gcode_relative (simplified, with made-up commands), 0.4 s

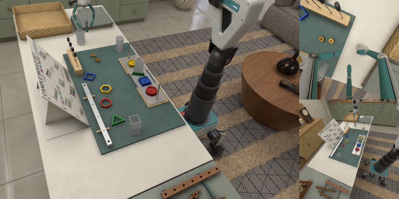R 613 -528 926, -1 1 -100, -13 -99 -1, 59, tips 0 -36 199, 31 18 199, -31 18 199. Base. Camera 893 729 1664, -37 -58 -73, -89 44 10

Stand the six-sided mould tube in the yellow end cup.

G91 G1 X19.6 Y-37.4 Z-29.0 A-0.3 B0.1 C3.3 S59.1
